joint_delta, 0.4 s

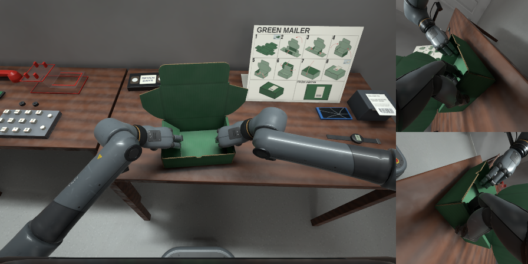R joints 36 62 -67 118 53 -37 -38, 506 -108 35, 45 -8 -89, -8 99 -12, 5, tips 17 33 123, 24 55 123, 6 53 124, -14 43 56. L joints 0 34 -27 123 42 -60 -52, 484 115 54, 42 3 -91, -14 99 -3, 40, tips 16 -30 125, 28 -90 125, 6 -84 124, -13 -41 66. Torso joints 673. Base. Head 0 54. Camera 121 1 638, 58 0 -81, 0 -100 0

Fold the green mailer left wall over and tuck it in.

R498496496492505503497495t504515495i500498500m500497499r500500501 L498497507499508495487461t507453478i498524498m500522495r500500495 B500500500 E500500
